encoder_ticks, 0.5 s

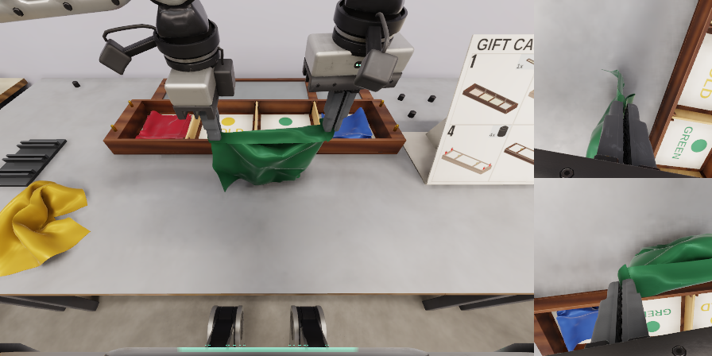R joints 136 28 -123 112 121 -69 61, 394 -105 196, 9 0 -100, -9 100 -1, 2. L joints 105 33 -91 111 100 -92 -11, 397 89 175, 9 0 -100, 100 1 9, 3. Torso joints 322. Base. Head 0 52. Camera 115 0 407, 61 0 -79, 0 -100 0
3601,2372,647,3317,3430,1258,2744,2,3247,2420,1018,3308,3186,1003,1918,3,322,0,0,2048,2048,2641

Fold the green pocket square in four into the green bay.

3582,2372,606,3459,3348,1359,2869,1,3198,2440,983,3422,3130,1052,2005,1,322,0,0,2048,2048,2641
